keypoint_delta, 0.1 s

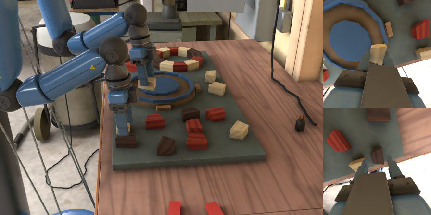R -106 567 935, 8 100 0, -10 0 -100, 57. L -52 546 1201, 14 99 -7, -41 0 -91, 38. Base. Camera 657, 0 48 88, 100 1 0

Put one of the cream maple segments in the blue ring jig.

R507517500486501500486500500 L498514500504501510496501492 B500500500
